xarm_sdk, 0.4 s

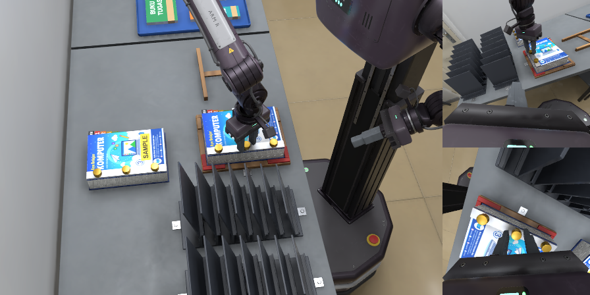R 329 -83 81, 0 0 -100, 100 5 0, 31. L 154 126 187, 75 -43 -51, -63 -69 -35, 0. Base. Camera 878 563 1252, -34 -47 -82, -81 58 0
right.set_servo_cartesian([328.5, -82.9, 81.0, -179.8, -0.2, 93.0])
right.set_gripper_position(236)
left.set_servo_cartesian([154.1, 126.5, 187.3, -145.0, -51.9, -71.6])
left.set_gripper_position(0)
base.move(0.0, 0.0, 0.0)

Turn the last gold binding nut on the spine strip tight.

right.set_servo_cartesian([328.5, -83.0, 80.7, -179.8, -0.2, 93.0])
right.set_gripper_position(0)
base.move(0.1, 0.0, 0.0)
